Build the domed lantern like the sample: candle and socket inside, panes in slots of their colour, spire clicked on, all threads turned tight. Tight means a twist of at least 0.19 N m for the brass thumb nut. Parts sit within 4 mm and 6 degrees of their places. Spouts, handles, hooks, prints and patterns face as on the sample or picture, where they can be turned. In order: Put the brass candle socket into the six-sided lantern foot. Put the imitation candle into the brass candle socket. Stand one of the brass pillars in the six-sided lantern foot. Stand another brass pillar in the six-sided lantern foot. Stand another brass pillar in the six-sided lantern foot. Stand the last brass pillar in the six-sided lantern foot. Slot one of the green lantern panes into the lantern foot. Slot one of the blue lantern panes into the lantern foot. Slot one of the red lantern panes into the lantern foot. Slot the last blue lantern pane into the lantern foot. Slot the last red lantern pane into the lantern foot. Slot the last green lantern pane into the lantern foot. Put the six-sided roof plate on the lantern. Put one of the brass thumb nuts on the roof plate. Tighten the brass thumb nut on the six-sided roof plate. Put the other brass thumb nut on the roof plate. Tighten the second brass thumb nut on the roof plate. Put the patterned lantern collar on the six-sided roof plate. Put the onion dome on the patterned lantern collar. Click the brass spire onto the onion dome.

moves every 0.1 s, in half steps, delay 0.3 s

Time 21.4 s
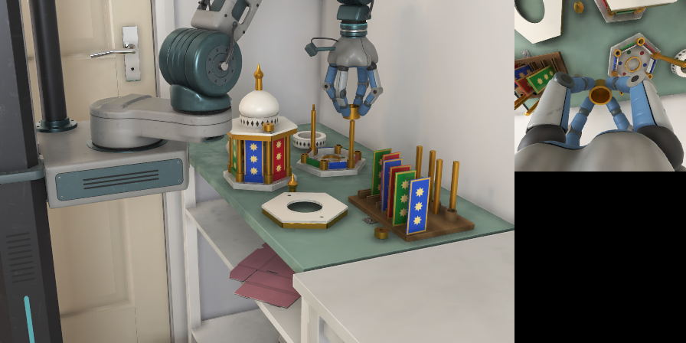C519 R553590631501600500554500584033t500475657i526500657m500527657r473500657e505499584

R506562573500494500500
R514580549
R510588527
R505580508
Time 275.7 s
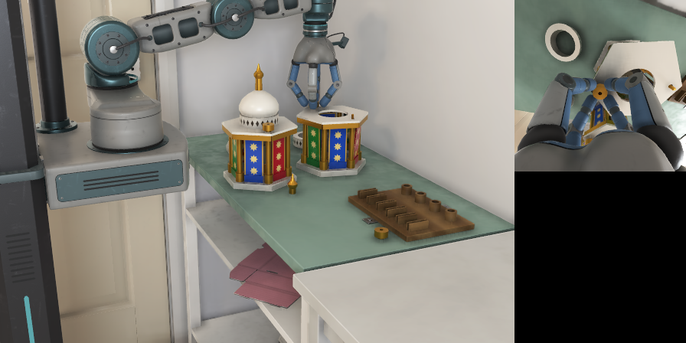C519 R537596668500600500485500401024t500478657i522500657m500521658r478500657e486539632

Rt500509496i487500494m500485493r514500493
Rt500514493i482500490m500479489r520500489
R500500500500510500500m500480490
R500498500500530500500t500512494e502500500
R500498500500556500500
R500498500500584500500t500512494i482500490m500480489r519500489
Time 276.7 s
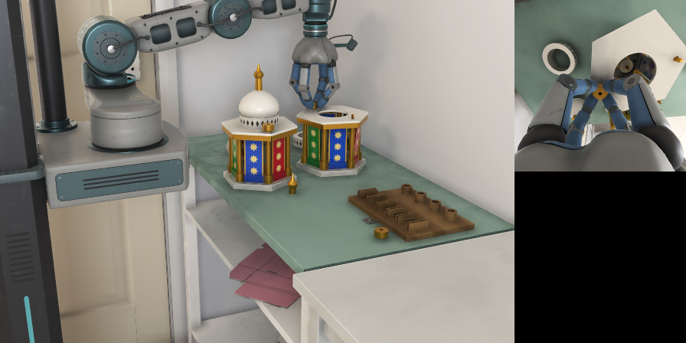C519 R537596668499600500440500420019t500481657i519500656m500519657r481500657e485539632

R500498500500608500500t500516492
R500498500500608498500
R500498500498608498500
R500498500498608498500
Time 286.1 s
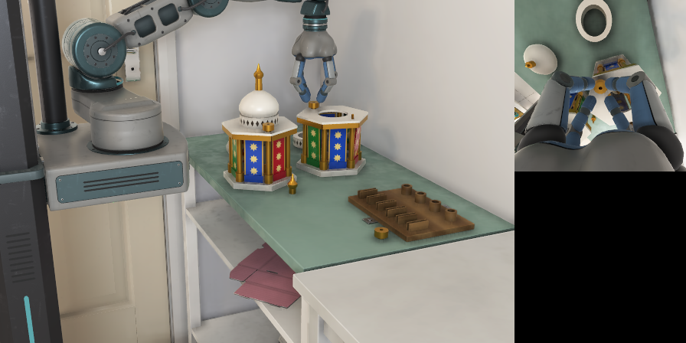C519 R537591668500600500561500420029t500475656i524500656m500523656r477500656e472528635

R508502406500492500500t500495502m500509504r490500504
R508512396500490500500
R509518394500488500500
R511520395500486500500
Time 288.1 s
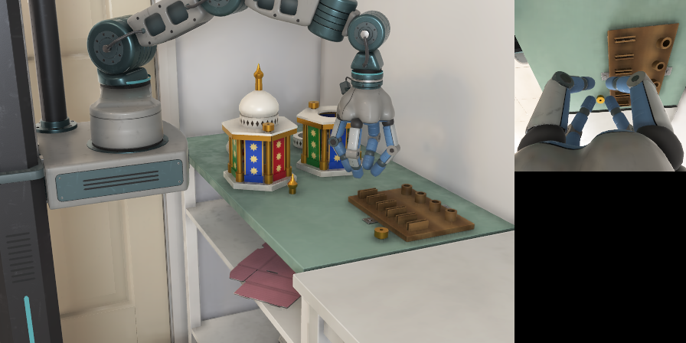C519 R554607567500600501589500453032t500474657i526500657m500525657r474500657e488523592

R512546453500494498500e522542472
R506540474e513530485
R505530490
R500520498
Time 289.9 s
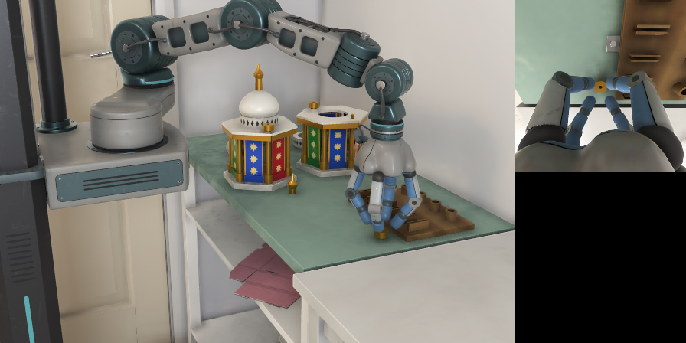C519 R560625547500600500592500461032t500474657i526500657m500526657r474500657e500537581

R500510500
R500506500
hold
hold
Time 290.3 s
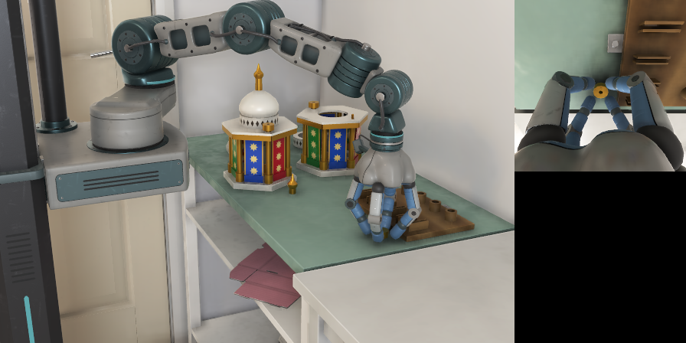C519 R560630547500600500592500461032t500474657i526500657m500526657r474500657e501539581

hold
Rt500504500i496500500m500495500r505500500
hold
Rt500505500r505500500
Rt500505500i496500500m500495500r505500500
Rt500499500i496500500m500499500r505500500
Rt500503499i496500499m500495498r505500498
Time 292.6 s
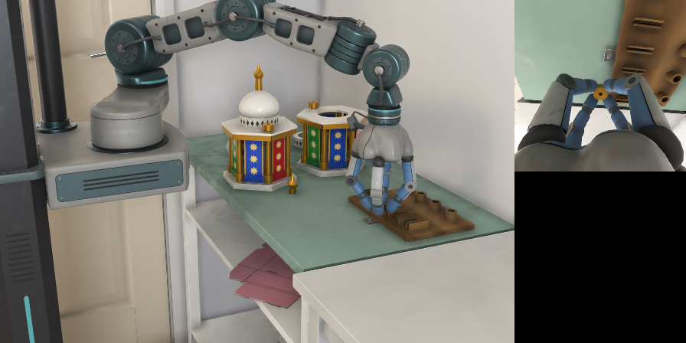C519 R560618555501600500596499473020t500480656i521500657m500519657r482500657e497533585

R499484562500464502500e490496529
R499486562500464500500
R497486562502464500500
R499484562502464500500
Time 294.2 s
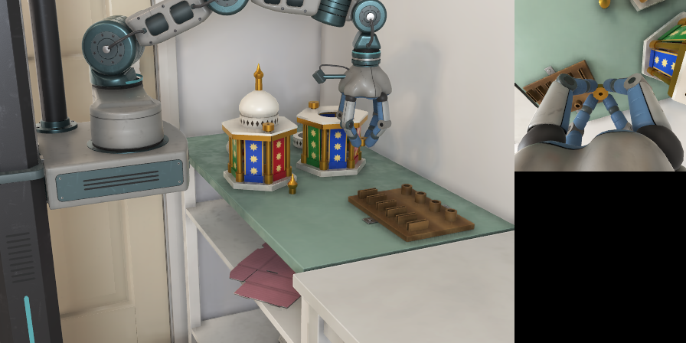C519 R558602607500600500570500572020t500480656i521500657m500519657r482500657e487524609

R499474558500464500500m501479489
R501472558500464500500m501479489
R499472560500464500500m501479489
R501470560500468500500m501479489
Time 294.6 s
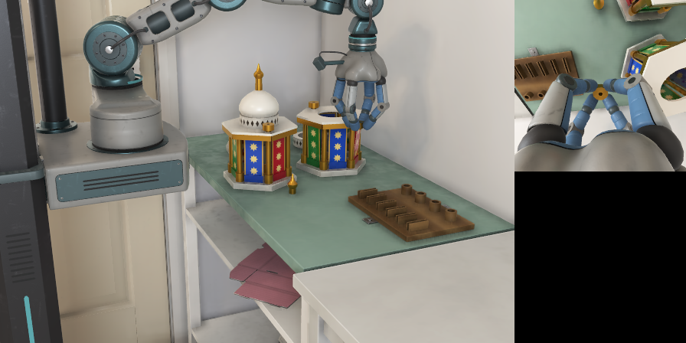C519 R558596620500600501549499587020t500480656i521500657m500519657r481500657e486523615

R501474558500476500500m501479489
R502480552500484500500m501479489
R501494534m501479489
R501506518m501479489
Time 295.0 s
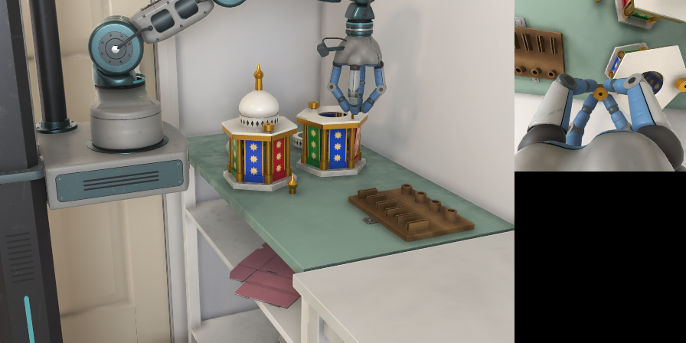C519 R558590633500600500525500597020t500480656i521500657m500519657r481500657e487521621

R500512506m501479488
R500510500m501479488
R500508500m502479488
Rm502479488e502508496
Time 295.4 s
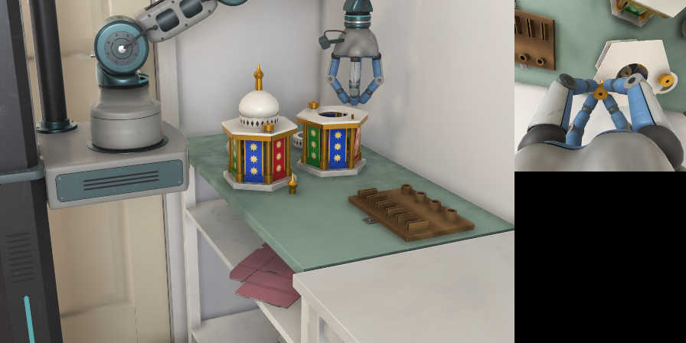C519 R558588641500600500518500598020t500480656i521500657m500519657r481500657e488522625

R500502500i478500487m502479488
R500502498m502479488
Rm502479489
Ri479500488m502479488
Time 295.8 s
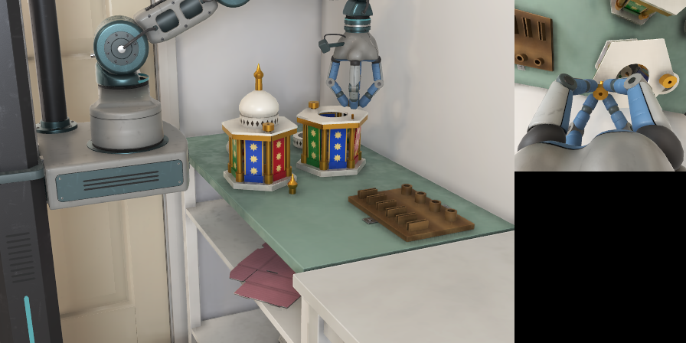C519 R558590641500600500518500598020t500480656i521500657m500519657r481500657e488522625

Rm502479488
Rm502479488r520500489
Rm502479489
Rm502479489
Rm502479488
R500504502m502479488
R498508502m502479488
R498510502m502479488
R498510502m502479489
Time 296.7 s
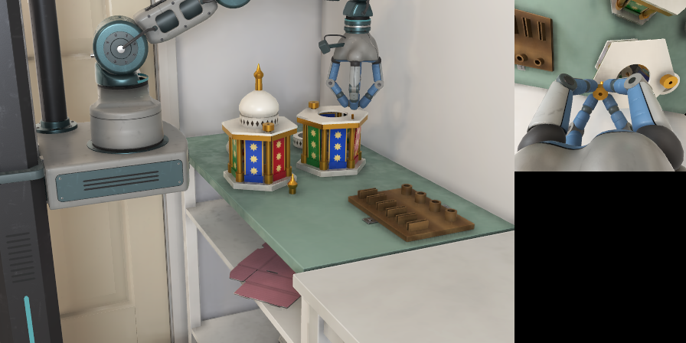C519 R558590641500600500518500598020t500480656i520500656m500519657r481500657e488523625

R498510502m502479489
R498510502m502479489
R500510502m502479488
R500510500m502479488
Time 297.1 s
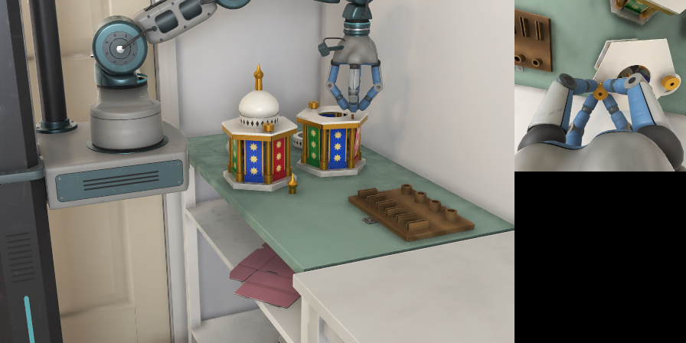C519 R558592642500600500518500598020t500480656i520500656m500519657r481500657e488523625

R500510500m502479488
R500510498m502479489
R500510500m502479489
R502508500m502479489
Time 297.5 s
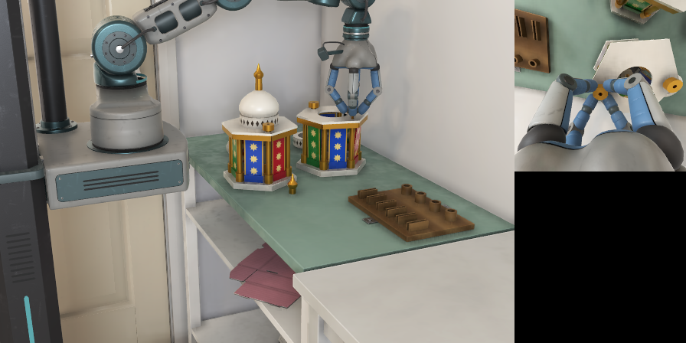C519 R558594642500600500518500598020t500480656i520500656m500519657r481500657e488524625

R500504500m502479488e500508498
Rm502479488e498510498
Rm502479488
Rm502479489
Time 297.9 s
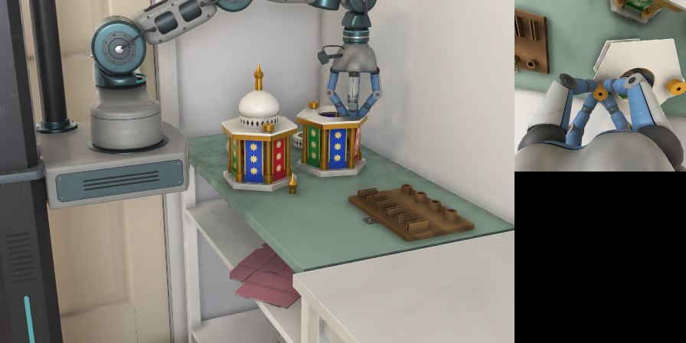C519 R558596642500600500518500598020t500480656i520500656m500519657r481500657e488524625

R500504500500496500500m502479489
R500504500500478500500m502479489
R500504500500454500500m502479489
R500502500500426500500m502479489
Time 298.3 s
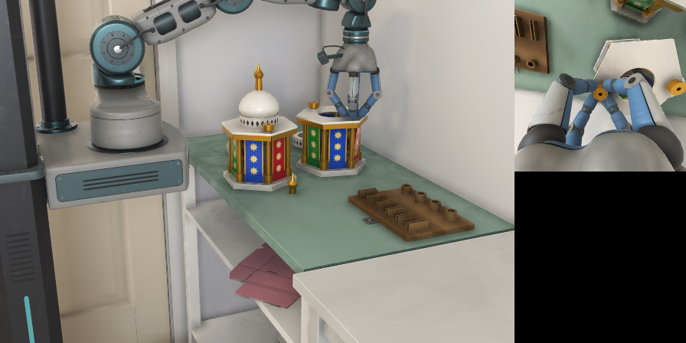C519 R558596642500600500518500598020t500480656i520500656m500519657r481500657e488526625

R500502500500402500500m502480488
R500502500500388500500m502480489
R500500500500384500500m502480489
R500500498498384500500m502480489
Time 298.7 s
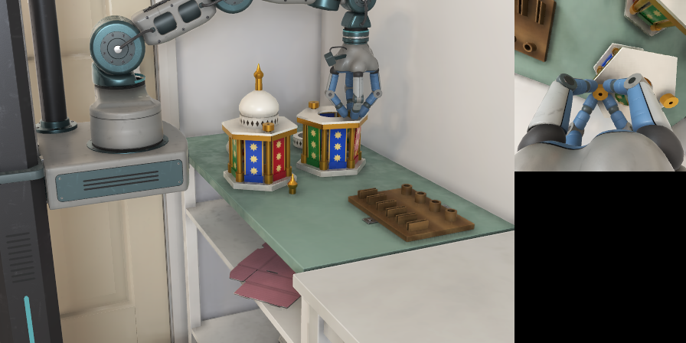C519 R558596642500600500487500599019t500481656i520500656m500519656r482500657e488525625

R500500498500390500500m502481490r519500490
R500498498500408500500m502481490
R500498498500428500500m502480489
R500498498500438500500m502479489r520500489
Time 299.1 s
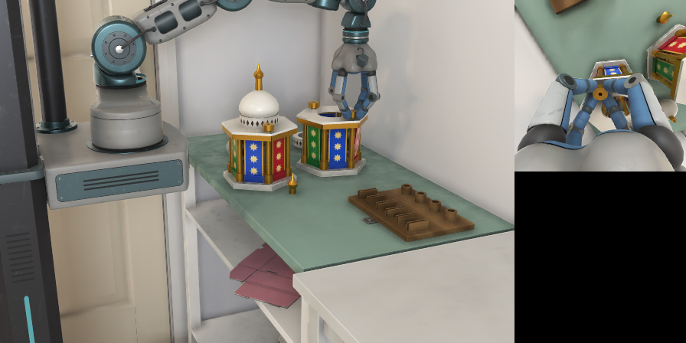C519 R558596642500600500420500560019t500480656i520500656m500518656r482500656e488524626

R502498498500446500500m502481489
R502498498500464500500m502480489
Rm502480489e496524502
Rm502480489
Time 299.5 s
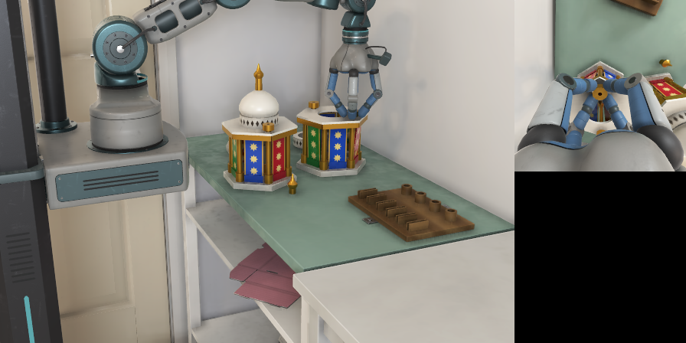C519 R558596642500600500400500509020t500480656i520500656m500519657r481500657e488523626

Rm502480489e496516502
Rm502480489
Ri480500489m502480489
Rm502480489
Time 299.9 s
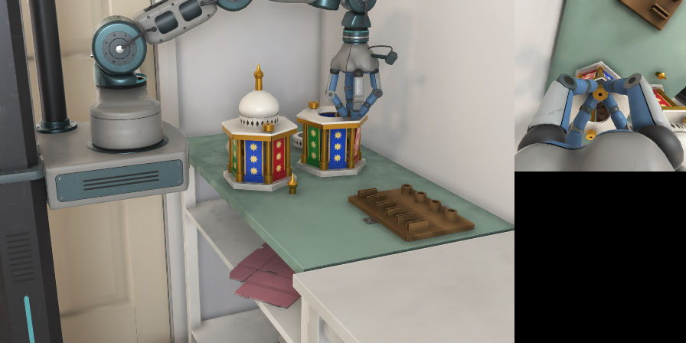C519 R558596642500600500400500494019t500481656i519500656m500519657r481500657e488524626

Rm501480489
R502498498500502500500t500513493i478500487m501478487r522500487
R502498498500520500500t500514493i477500487m501476486r524500486
R502498498500542498500i476500486m501476486
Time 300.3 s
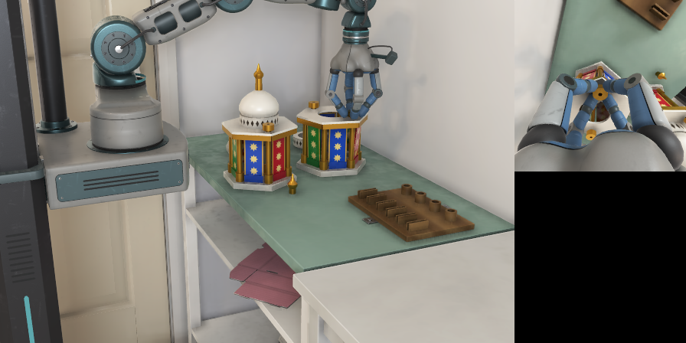C519 R558596642500600500400500494019t500481656i519500656m500519657r481500657e488525626

R502498498500572498500m501476486
R502498498500596500500m501475486
R502498498500608500500m501476486
R500498498500610500500m501475485
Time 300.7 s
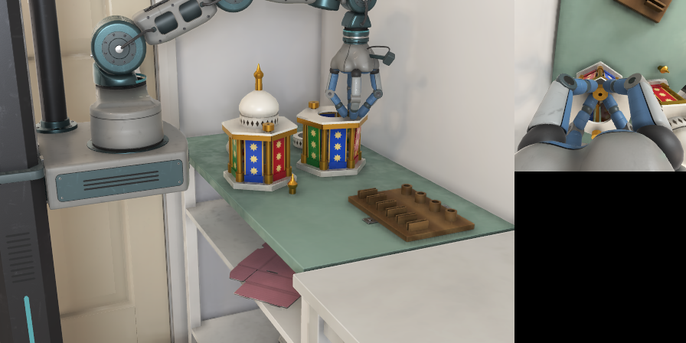C519 R558596642500600500400500509019t500481656i519500656m500519657r481500657e488524625

R500498498500610500500
R500498498500610500500
R500498498500612500500
R500498498500610500500
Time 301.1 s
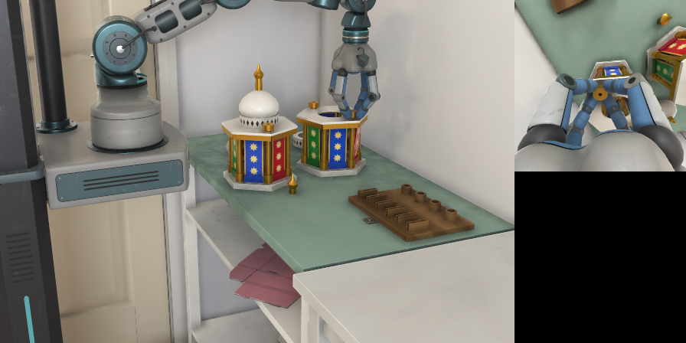C519 R558596642500600500432500574019t500481656i519500656m500519657r481500657e488523625

R500498498500608502500
R500498500500608502500
R500498500500608500500
R500498500500608500500
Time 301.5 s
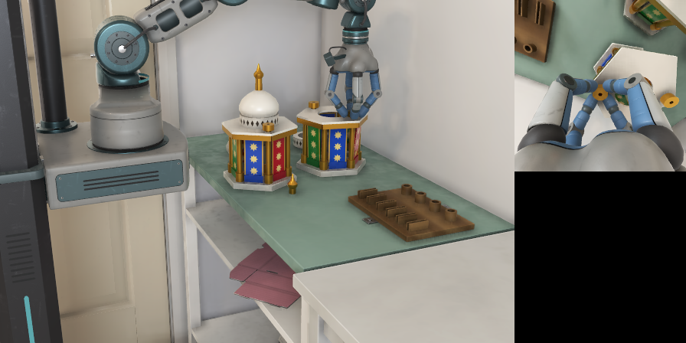C519 R558596642501600500507500600019t500481656i520500656m500519657r481500657e488521625

R500498500500610500500
R500498500500610500500
R500498500500608500500
R500498500500608500500
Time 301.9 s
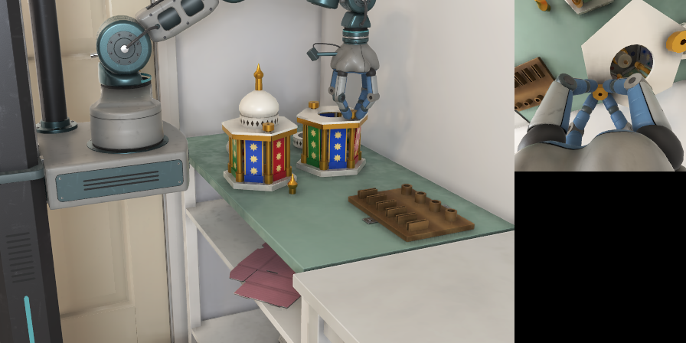C519 R558596642501600500576499565019t500481656i520500656m500519657r481500657e488520626

R500498500500608500500
R500498500500608500500
R500498500500608500500
R500498500500608500500
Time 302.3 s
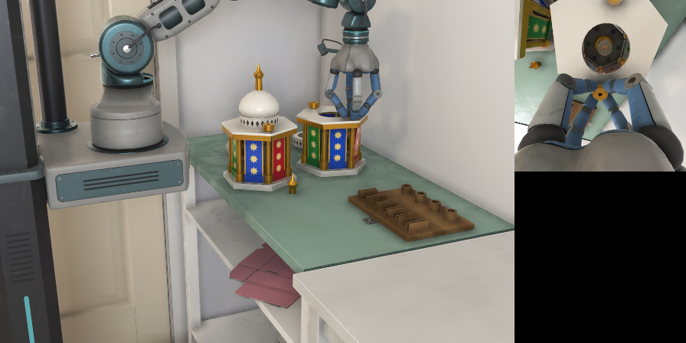C519 R558596642500600500600500491019t500481656i519500656m500519657r481500657e488518626

R500498500502608498500
R500498500502608498500i477500487m501475485r525500485
R502498500500608500500
R502498500500610500500
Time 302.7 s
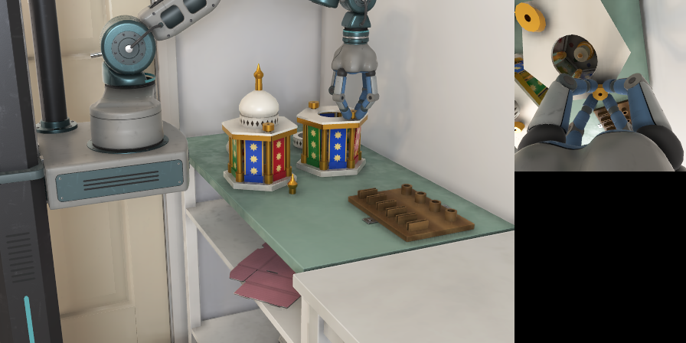C519 R558596642500600499563500423019t500481656i519500656m500519657r481500657e489518626

R502498500500610500500
R502498500500604500500
R502498500500586500500
R502498500500566498500
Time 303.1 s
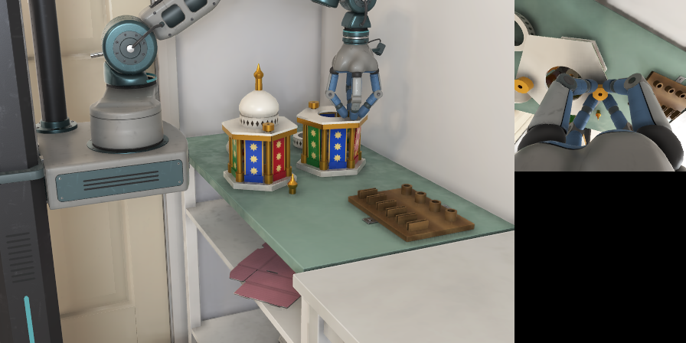C519 R558596642500600500489500401019t500481656i519500656m500519657r481500657e489516626

R502498500500554498500
R502498500500552500500
R502498500500552500500
R502498500500550500500
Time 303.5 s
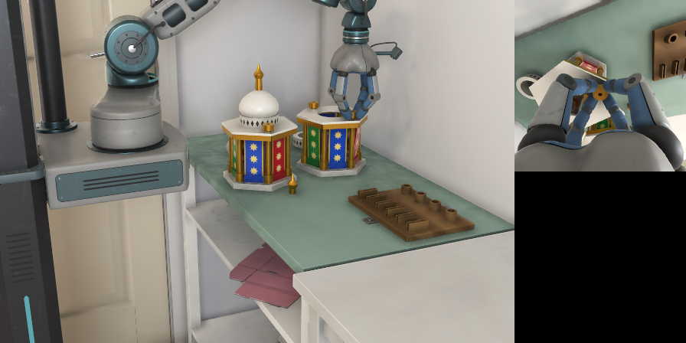C519 R558596642500600500432500427019t500481656i520500656m500519657r481500657e489516626

R502498498500532498500
hold
hold
R500500500500500500500
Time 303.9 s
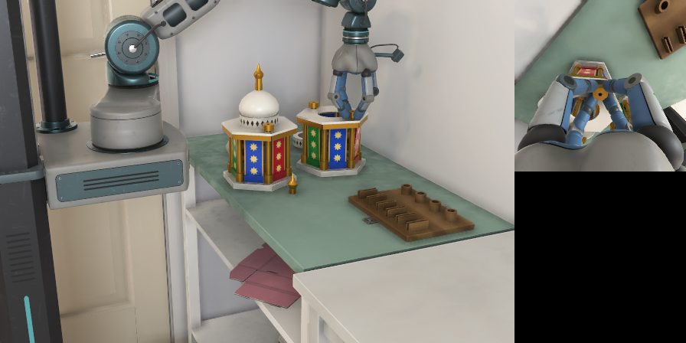C519 R558596642500600500409500458019t500481656i520500656m500519657r481500657e489515626

hold
hold
hold
Rt500512495i480499490m500478488r522499488
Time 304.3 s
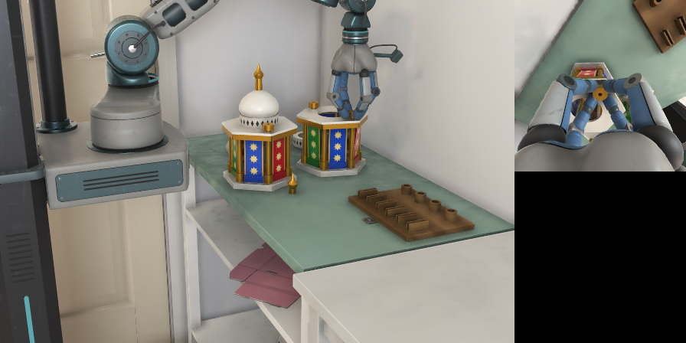C519 R558596642500600500407500463019t500481656i520500656m500519657r481500657e489515626

Rt500505498i491500496m500491496r509500496
Rt500499500i501500500m500501500r499500500
Rt500497500i503500500m500503500r497500500
Rt500496500i504500500m500504500r496500500
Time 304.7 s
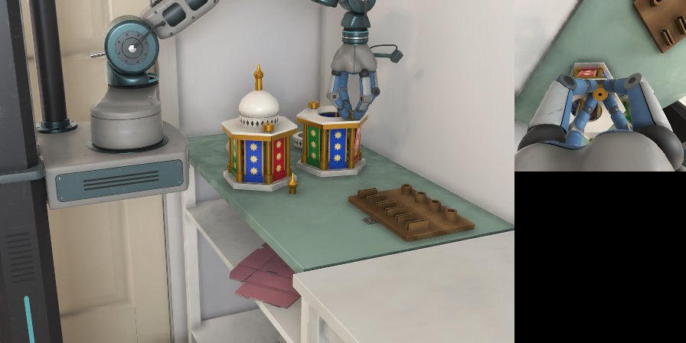C519 R558596642500600500407500463019t500481656i520500656m500519657r481500657e489515626

hold
hold
Rt500498500m500503500r497500500
R500500500500498500500i502500501m500503500r497500500
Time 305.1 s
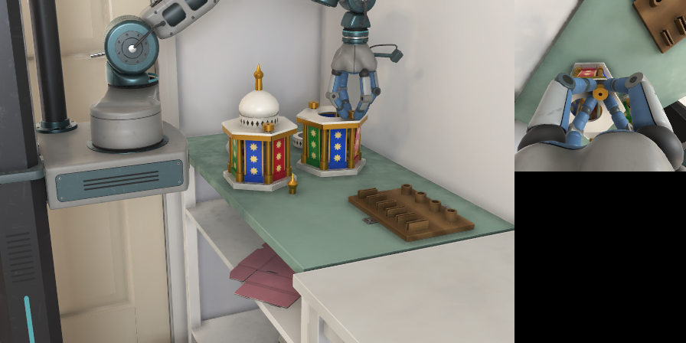C519 R558596642500600500407500462025t500478657i523500656m500522657r478500657e489515626

R500500500500482500500t500498500r497500500
R502498498500460500500t500498501i502500501
R502498498500432500500
R500498500500408500500
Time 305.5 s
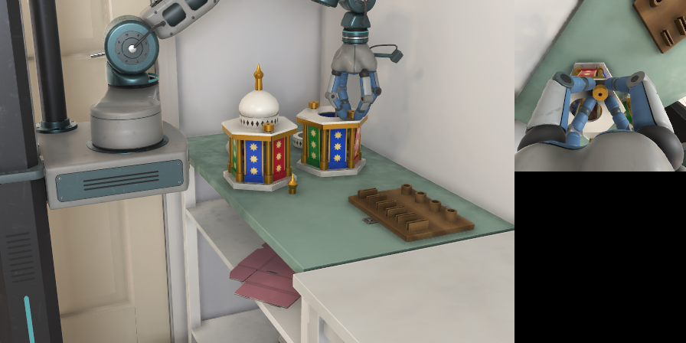C519 R558596642500600500408500462031t500475657i524500656m500525657r475500657e489515626

R500500500500396500500e498502500
R500500500500392500500i501500500
R500500500500390500500
R500500500500392500500
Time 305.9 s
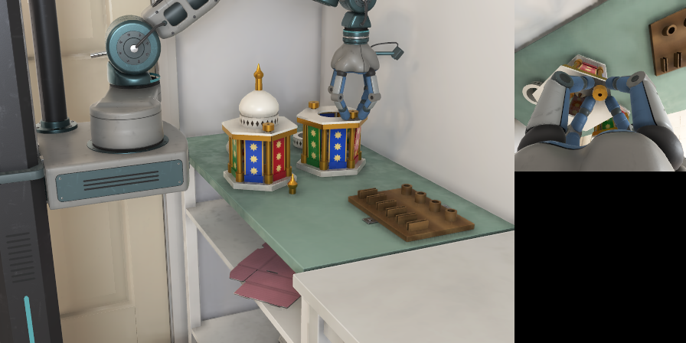C519 R558596642500600500434500425034t500473658i526500657m500526657r474500657e489514626

R500500498500392500500e502504500
R500500500500392500500
R500500500500392500500
R500500500500392500500
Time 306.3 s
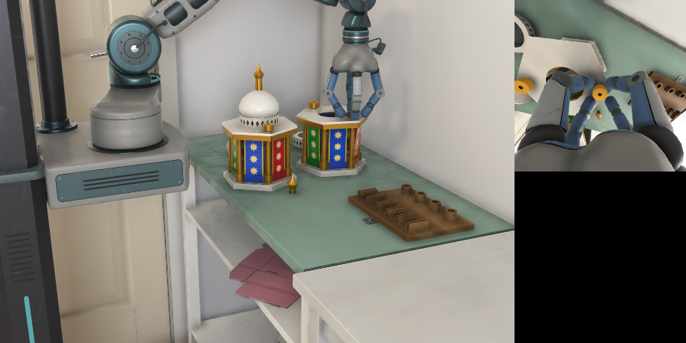C519 R558596642500600500508500400034t500473658i527500657m500526657r473500657e489514626

R500498500500392500500
R500500500500390500500e502504500
R500500500500390500500
R500500500500392500500
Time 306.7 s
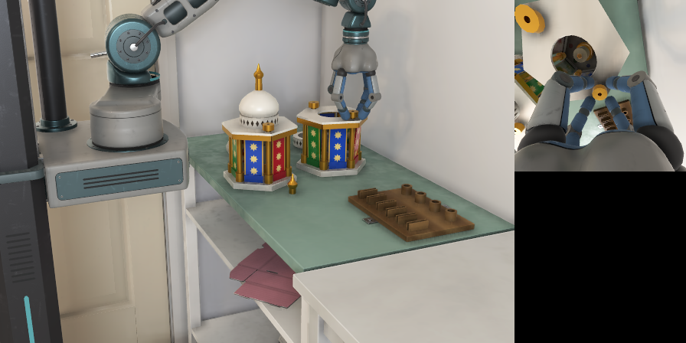C519 R558596642501600500577500436034t500473658i527500657m500526657r473500657e489514626

R500498500500392500500
R500500500500392500500
R500500500498392500500e502504504
R500500500498392500500
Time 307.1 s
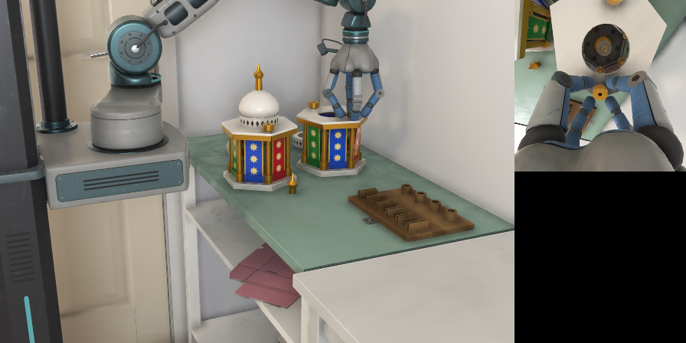C519 R558596642501600500599499511034t500473658i527500657m500526657r473500657e489513625

R498500500500392500500
R500500498500392500500
R500500498500392500500e502504500
R500500500500392500500
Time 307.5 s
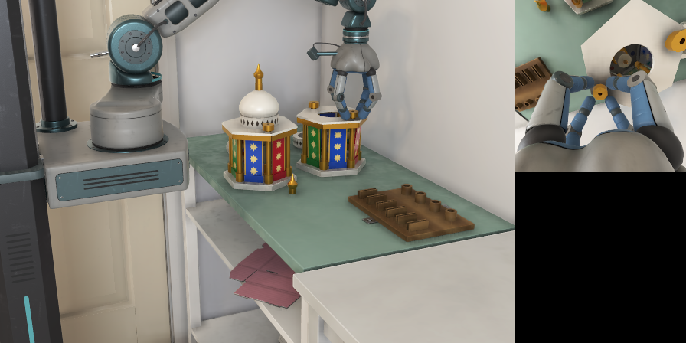C519 R558596642500600500562500578034t500473658i527500657m500526657r473500657e490513626

R500500500500392500500
R500498500500392500500
R500500500500392500500
R500500500500392500500e500500500
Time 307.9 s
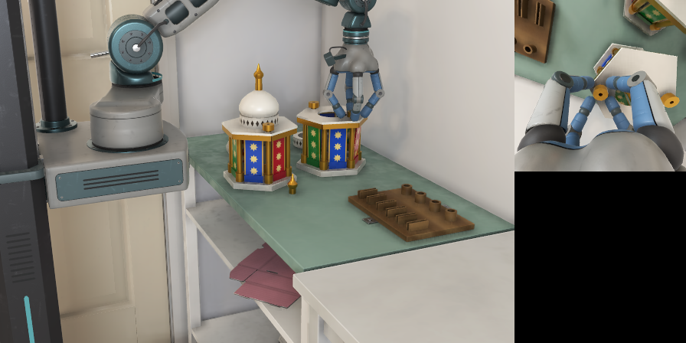C519 R558596642500600500487500599034t500473658i527500657m500526657r473500657e490513625

R500500500500410500500
R500498500500432500500
R500498500500444500500
R500500500500446498500
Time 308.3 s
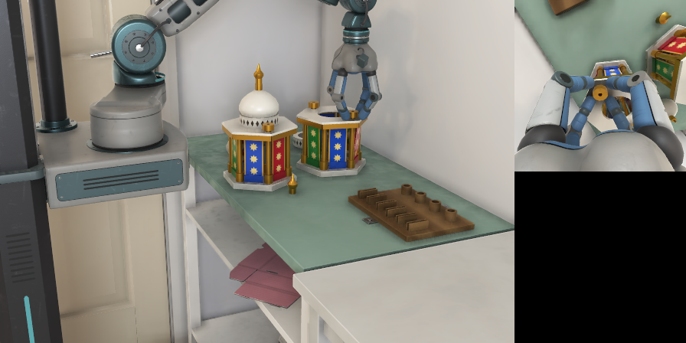C519 R558596642500600500420500560034t500473658i527500657m500526657r473500657e490512625

R500500500500448498500
R500500500500450500500e498504500
R500500498500466500500
R500500500500486500500
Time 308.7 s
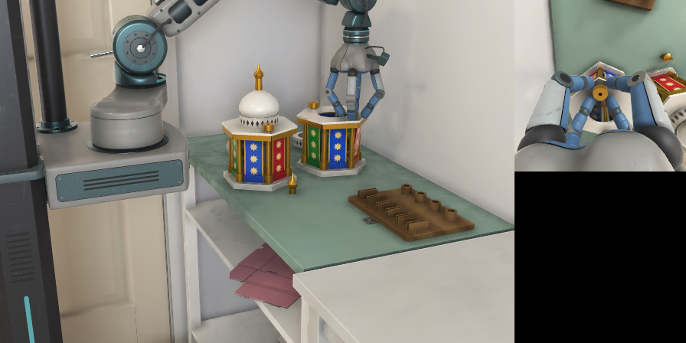C519 R558596642500600500402500518034t500473658i527500657m500526657r473500657e490511625

hold
hold
Rt500504500i497500500m500497500r503500500
R500500498t500505499i496500500m500496500r504500500
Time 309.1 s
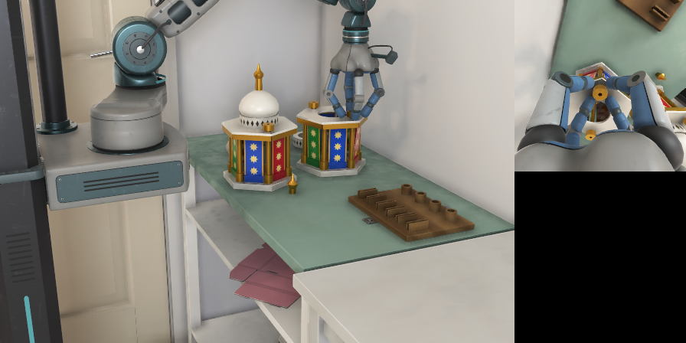C519 R558596642501600500400501493034t500473658i527500657m500526657r473500657e490511625

Rt500506499i496500500r504500500
Rt500505500i496500500m500496500r504500500
R500500500i496500500m500496500r504500500
Rt500499500i496500500m500499500r504500500
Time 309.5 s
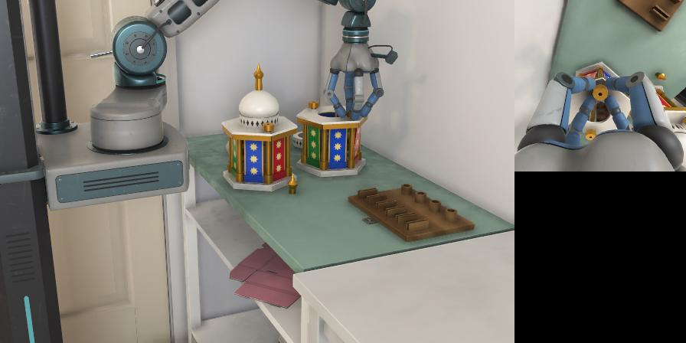C519 R558596642500600500400500494028t500477657i524500657m500524657r476500657e490512625

Ri495500500m500501500r499500500
Rt500506498i493500497m500492497r508500497
Rt500514494i483500491m500482491r518500491
Rt500516493i479500488m500478489r522500488
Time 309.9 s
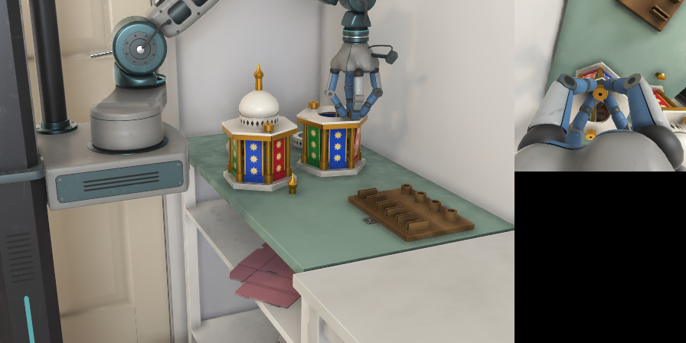C519 R558596642500600500400500494025t500478658i521500658m500522658r478500658e490511625

Rt500512494i482500490m500481490r519500490
R500500500500516500500
R500500500500540500500
R500500500500568500500t500512494i482500490m500481490r519500490
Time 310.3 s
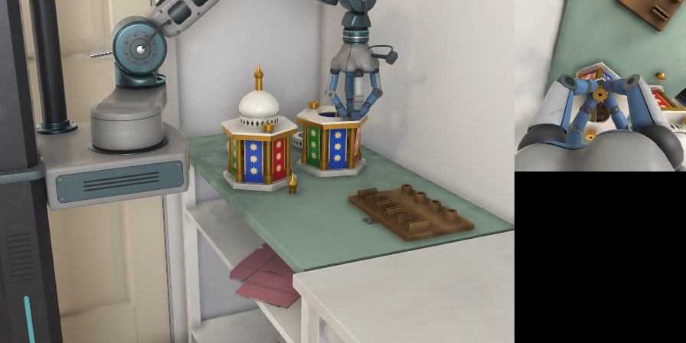C519 R558596642500600500400500494020t500481657i519500657m500520657r480500657e490512625

R500500500500592500500t500514493i479500488m500478488r521500488
R500500500500606500500t500516492i477500486m500476486r524500486e500510502
R500500500500608500500t500517491i476500485m500475485r525500485
R500498500500608500500
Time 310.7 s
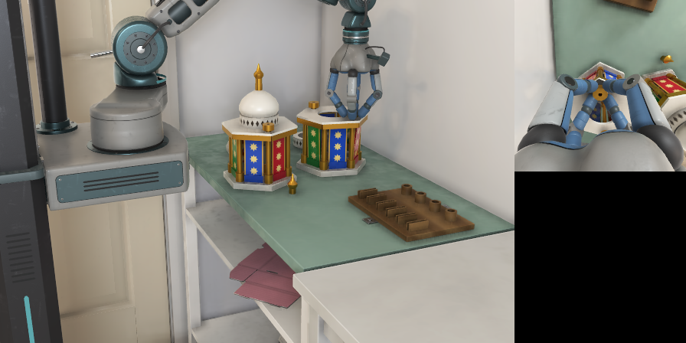C519 R558596642500600500405500530020t500481657i519500657m500520657r480500657e490511625

R502498500500608500500m500475486
R502498500500610500500
R502498500500610500500e498506500
R502498500500608500500
